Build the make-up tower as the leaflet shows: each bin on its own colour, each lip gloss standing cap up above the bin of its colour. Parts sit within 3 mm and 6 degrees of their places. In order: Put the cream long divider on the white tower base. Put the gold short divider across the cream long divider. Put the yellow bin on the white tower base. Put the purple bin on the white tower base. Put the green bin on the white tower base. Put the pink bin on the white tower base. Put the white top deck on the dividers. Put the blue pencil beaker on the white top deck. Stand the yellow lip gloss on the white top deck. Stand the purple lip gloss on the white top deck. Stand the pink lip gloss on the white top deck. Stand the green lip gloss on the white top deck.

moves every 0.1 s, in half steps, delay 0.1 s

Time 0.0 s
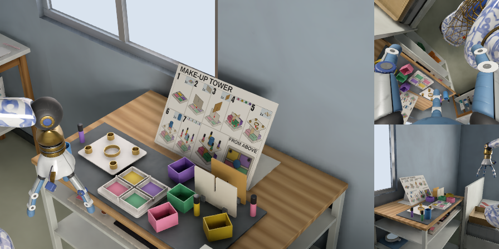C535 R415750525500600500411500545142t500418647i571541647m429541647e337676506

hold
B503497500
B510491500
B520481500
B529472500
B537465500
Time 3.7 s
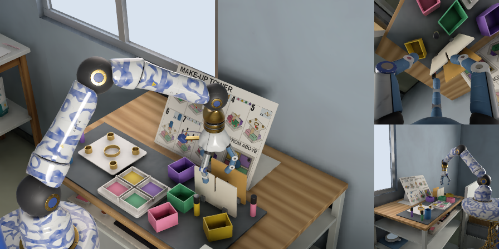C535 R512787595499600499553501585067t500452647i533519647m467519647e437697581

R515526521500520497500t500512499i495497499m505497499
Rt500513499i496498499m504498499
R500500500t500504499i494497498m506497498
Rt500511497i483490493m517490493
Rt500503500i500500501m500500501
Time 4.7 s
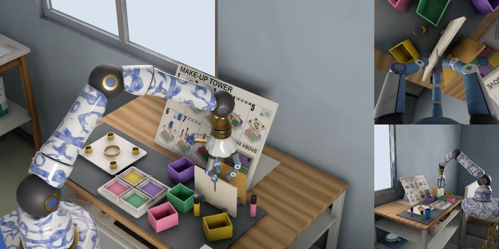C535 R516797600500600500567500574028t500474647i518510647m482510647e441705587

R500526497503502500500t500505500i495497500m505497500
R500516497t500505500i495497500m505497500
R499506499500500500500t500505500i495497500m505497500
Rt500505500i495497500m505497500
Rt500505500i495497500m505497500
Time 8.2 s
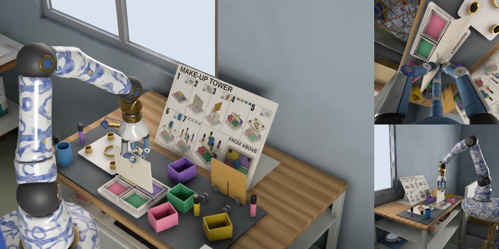C535 R451792618500600500567500574000t500489645i505503645m495503645e401682575

hold
R500506500501500501500
R501514499506500503500
R501518499
R501518499
R499518499
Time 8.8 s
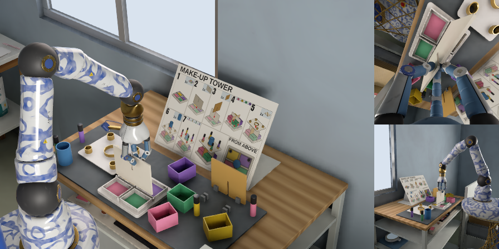C535 R451794618499600503567499574000t500489645i505503645m495503645e402682575

R500520500
R500520500
R500518500
hold
hold
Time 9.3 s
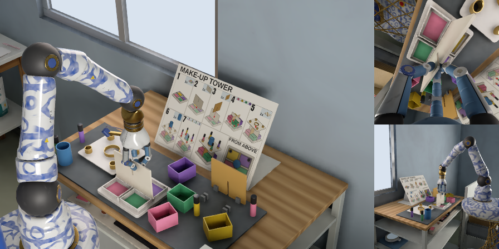C535 R451800618499600503567499574000t500489645i505503645m495503645e403684579

hold
Rt500521487i474485478m526485478
R499498499t500507496i490494494m510494494
Rt500499500i501500500m499500500
Rt500499500i501501500m499501500
Rt500499500i501501500m499501500
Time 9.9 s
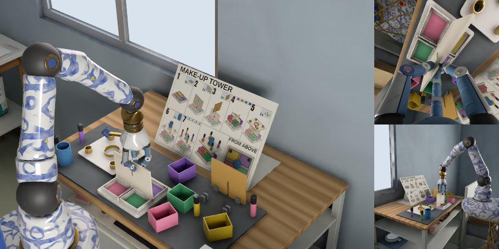C535 R451800618499600503567499574003t500486646i506504646m494504646e403684578

Rt500499499i501501499m499501499
Rt500495500i506503500m494503500
Rt500489500i511506500m489506500
hold
Rt500495501
R500494500i505502501m495502501
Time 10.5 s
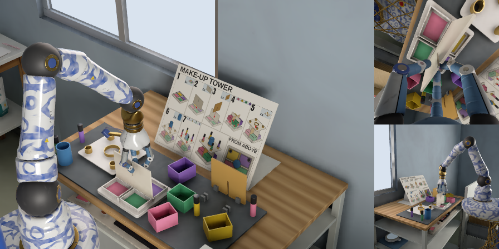C535 R451800618499600503567499574023t500477646i515509646m485509646e403684578

R500470500t500498500i506503500m494503500
R506444500i505503500
R527442502499498499500i504502500m496502500
R555456502494500494500t500499500
R589474505490500490500
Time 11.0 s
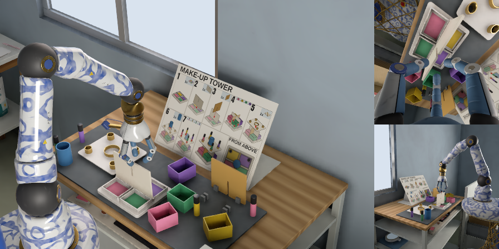C535 R453791618500600503567498574036t500474646i522513646m478513646e402681574

R613484509489500489500
R627492509487500487500e541548572
R630498509487500484500
R629502508487500484500
R629504508489500486500
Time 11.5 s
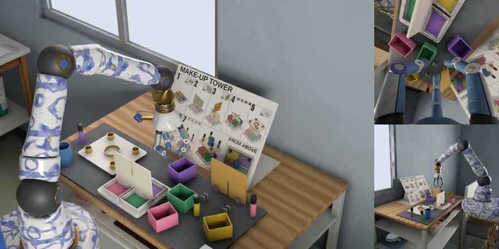C535 R482787619509599492567500574037t500473646i523513646m477513646e411691588

R629510508489500486500
R620516508489500486500
R596522506490500487500
R566524505494500489500
R534516503
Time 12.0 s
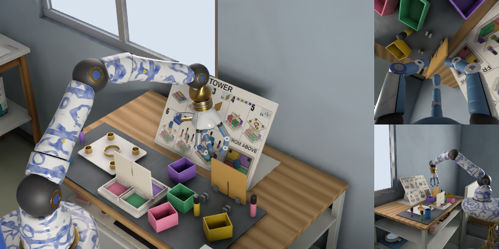C535 R513790621519596482567501574037t500473646i523513646m477513646e429708599

hold
hold
hold
R500500500500500500500
R500502500t500502500i498499500m502499500
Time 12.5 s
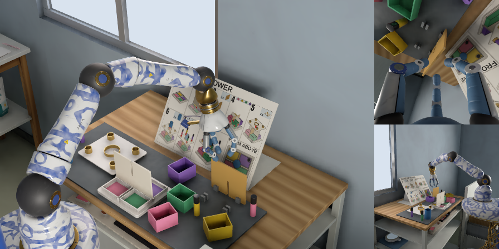C535 R517792621522596481567499574037t500473646i523513646m477513646e432711600

R500516500t500504500i496498500m504498500
R497532500
R497540500t500504500i496498500m504498500
R497538500t500504500i496498500m504497500
R499526499t500504500i496498500m504497500
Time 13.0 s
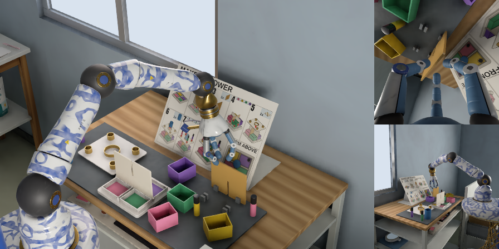C535 R517797621522596481567500574029t500477646i519511646m481511647e432713601

R499516499t500504500i496498500m504497500
Rt500504500i496497500m504498500
Rt500504500i496497500m504498500
Rt500504500i496497500m505498500
Rt500504500i496498500m505498500
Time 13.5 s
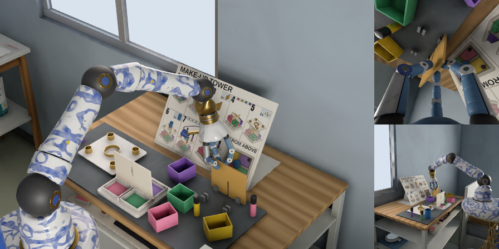C535 R516801621522596481567500574017t500483646i514508647m486508647e433714602

Rt500504500i496498500m505497500
Rt500504500i496498500m505497500
Rt500499500i495497500m505497500
Ri500499500m505496499
Rt500506497i493495496m507495495
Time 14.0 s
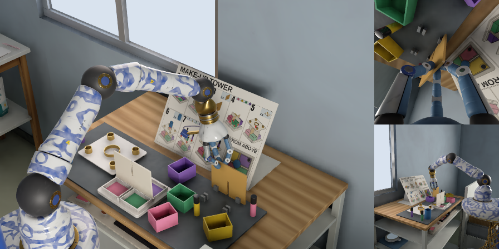C535 R516801621522596481567499574007t500487647i509506647m492506648e432714602

Rt500520490i481489485m519488485
Rt500529482i469482472m529482473
Rt500530480i468481469m531481469
R500494500m530480470
R500464500t500527481m531480469e492490497
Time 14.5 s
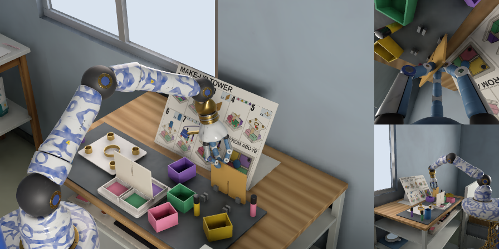C535 R516801621522596481567500574000t500490646i506504645m496504645e432714602

R497430500500498500500
R483400497500490500500
R466386494500478500500
R439390493500464500500
R417404493500452500500
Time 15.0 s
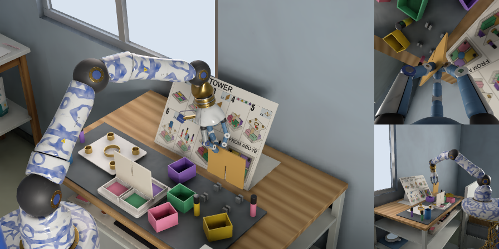C535 R513783620523596483561499579000t500490645i506504645m496504645e427704597

R400422490499444501500
R394436487499440501500
R391450487499436501500
R388458487499434501500
R387466488497434500500
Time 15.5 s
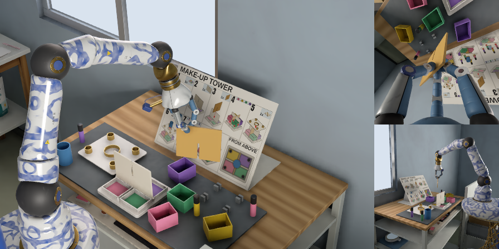C535 R489763618529596497516499599000t500490645i506505645m496504645e407682574

R387470488499434501500
R384478488499432501500
R386486487499432501500
R387496488499432501500
R391506490499436501500e519506408
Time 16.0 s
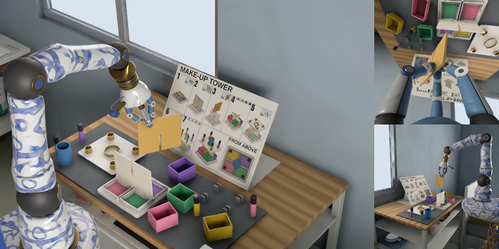C535 R459756616527595513457500590000t500490645i506505645m496505645e402675540

R414520493499450501500e519508436
R443528494500466503500e513506468
R470522498500482503500
hold
hold
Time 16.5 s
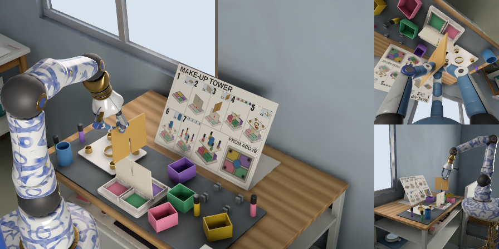C535 R440761614520596522426500568000t500490645i506505645m496504645e405676526

hold
R501512499503500497500
R501526499506500494500
R500530497
R499530499503500497500
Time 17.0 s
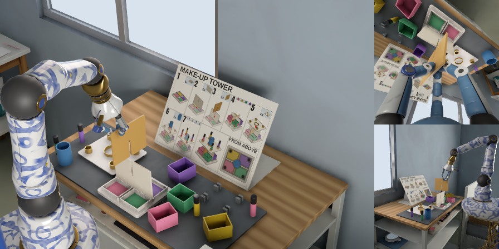C535 R440763614521595524426499567000t500490645i506505645m496505645e404676526

R500532500
R500538500
R500552500
R499566499
R499564499
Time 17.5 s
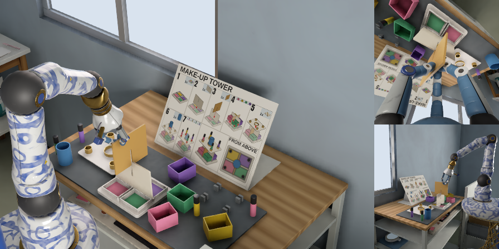C535 R440774614522594525426500567000t500490645i506505645m496505645e403675531

R501554499
R501546499
R500544500
R500550500
R500552500
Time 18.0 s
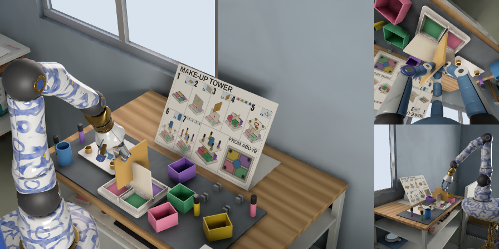C535 R440789614522594525426500567000t500490645i506505645m496505645e401675546

R500544500
R500532500
R500518500
hold
hold
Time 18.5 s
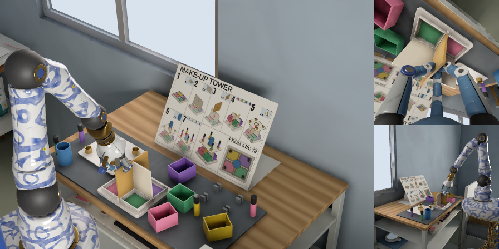C535 R440798614522594525426500567000t500490645i506505645m496505645e399676555

Rt500521487i475485479m525484478
R499498499t500507496i491494494m509494494
Rt500499500i501500500m499500500
Rt500499500i501501500m499501500
Rt500499500i501501500m499501500
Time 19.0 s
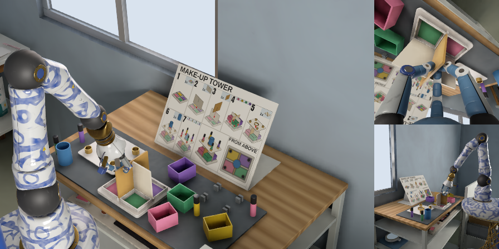C535 R440798614522594525426500567003t500488646i507505646m494505646e399676554

Rt500499499i501501499m499501499
Rt500495500i505502500m494503500
Rt500492500i507503500m491503500
Rt500494501i507503501
Rt500498501i505502501
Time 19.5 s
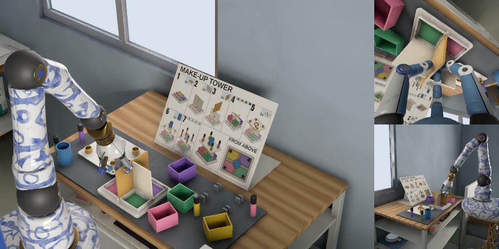C535 R440798614522594525426500567016t500481646i512508645m488508646e399676554

Rm497501501
Rt500501500
hold
R500494500t500498500i503501501m497501500
R500468500t500494500i506503500m494503500
R504442499
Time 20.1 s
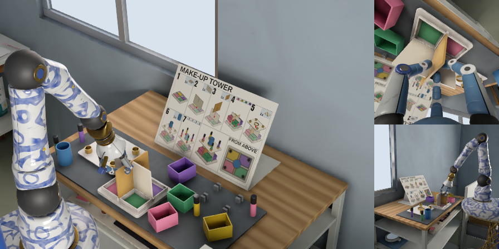C535 R440798614522594525426500567022t500481647i516510646m484510647e399676554

R523440489499506501500i504502500
R548456478496512504500
R581484465491518508500
R605508452489524511500
R618524448489528511500
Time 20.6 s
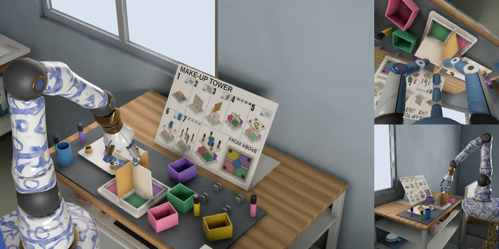C535 R452787608520596519433499574034t500475647i521512647m478513647e402675548

R619530447490528513500
R619536447491528511500
R618540448491528511500
R616544447491526511500e587556591
R615548445493526513500
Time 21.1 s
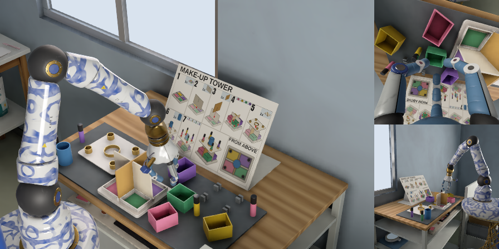C535 R483796593512599507454499589034t500475647i521512647m478513647e416685575

R612552448493526513500
R606552451494524511500
R582550461497520508500
R557542472497514506500
R528524486
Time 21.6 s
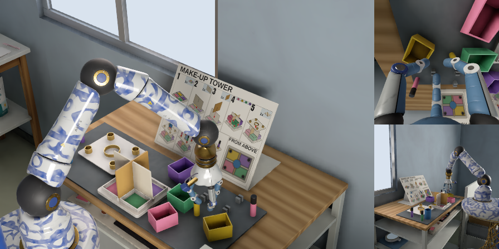C535 R507808582501600501472500596034t500475647i521512647m478513647e438700583

hold
R499500501501500499500
R499498501
hold
hold
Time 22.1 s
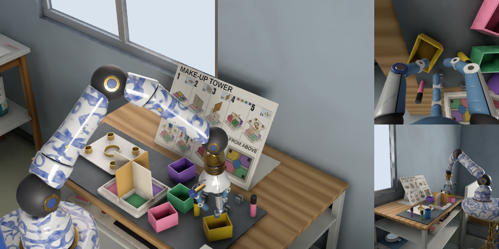C535 R510811580500600500474500597034t500475647i521512647m478513647e443703583

hold
R500514500t500505500i496498500m505497500
R501526499e508516511
R501534499t500505500i496498500
R501530499t500505500i496497500m505497500
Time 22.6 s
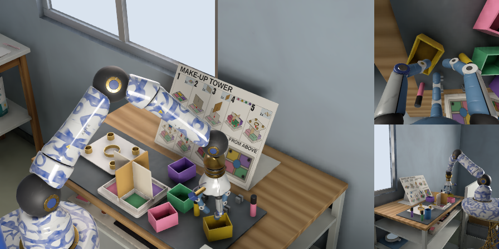C535 R511815580500600500474500597026t500479647i519511647m482511647e444705584

R499522499t500505500i496497500m505497500
R500512497t500505500i496497500m505497500
Rt500505500i495498500m505497500
Rt500505500i495498500m505497500
Rt500505500i495498500m505497500
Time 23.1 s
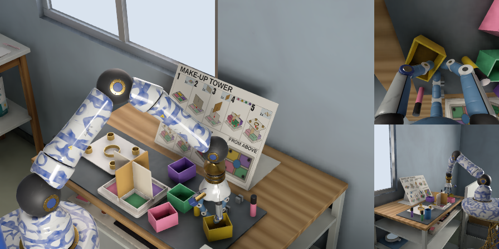C535 R510819579500600500474500597011t500487647i512507647m489507647e446707585

Rt500505500i495497500m505497500
Rt500501500i495497500m506497499
Ri495497500m501499499
Rt500499499i494496499
Rt500514493i486491490m514491490
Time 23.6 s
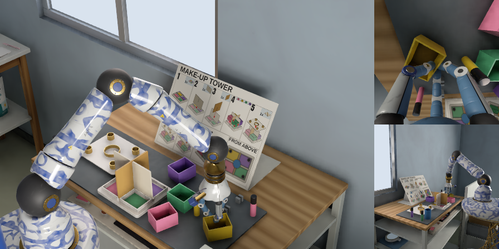C535 R510819579500600500474500597004t500488647i508505648m493505647e446707585

R500494500t500524486i474484478m528483478
R499464501t500532479i467480466m536479466
R496426504500502500500t500530479i468481467m534480467
R482396521500508500500
R464388544500516500500e428450501
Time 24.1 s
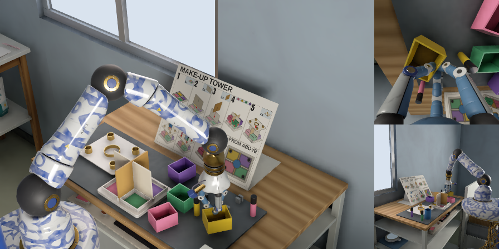C535 R510809580501600500476500597000t500491646i505504646m495504646e442703584

R446396565499526501500
R432410579499532501500
R423426587499536501500
R419436594499538501500e418478511
R415448599499540501500e424486514
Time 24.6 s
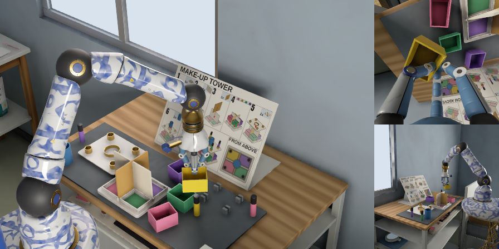C535 R494785599501600500501500600000t500491646i505504646m495504646e422691584

R412456601501540501500e429492514
R412466601501542501500
R410472603501542501500
R408482603501544501500
R409492601500544500500e442518529
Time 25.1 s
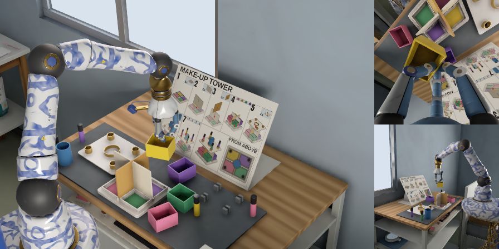C535 R471775625501600500537499593000t500491646i505504646m495504646e403690588

R411508597499544501500e445528538
R416528589501540501500e450532538
R438556556501530501500e463530531
R463582520501518501500e479526527
R487608490e493526527
